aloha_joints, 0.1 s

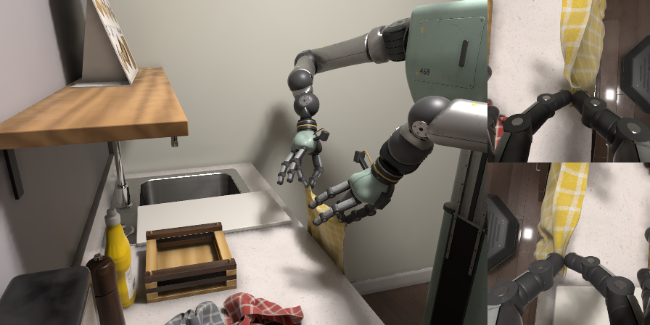R joints 66 58 -85 126 -51 -13 132, 434 -104 1075, 17 50 -85, 94 17 29, 0, tips 0 -14 146, 23 77 145, 0 3 147, -23 77 145. L joints 49 57 -65 128 -62 -22 139, 435 111 1073, 23 -46 -86, -96 3 -28, 0, tips 0 12 146, 23 -78 145, 0 -4 148, -23 -78 145. Torso joints 938. Base. Camera 839 753 1465, -23 -91 -33, -97 25 -1
[0.862, 0.990, -1.139, 2.233, -1.074, -0.384, 2.426, 0.00, 0.000, 0.012, 0.146, 0.023, -0.078, 0.145, 0.000, -0.004, 0.148, -0.023, -0.078, 0.145, 1.153, 1.021, -1.487, 2.197, -0.896, -0.233, 2.308, 0.00, 0.000, -0.014, 0.146, 0.023, 0.077, 0.145, 0.000, 0.003, 0.147, -0.023, 0.077, 0.145, 0.938, 0.000, 0.000, 0.000]

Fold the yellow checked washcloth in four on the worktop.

[0.873, 0.968, -1.169, 2.173, -1.035, -0.397, 2.378, 0.00, 0.000, -0.003, 0.139, 0.023, -0.078, 0.145, 0.000, 0.020, 0.135, -0.023, -0.078, 0.145, 1.147, 0.992, -1.493, 2.135, -0.881, -0.240, 2.262, 0.00, 0.000, 0.003, 0.139, 0.023, 0.077, 0.145, 0.000, -0.019, 0.135, -0.023, 0.077, 0.145, 0.938, 0.000, 0.000, 0.000]
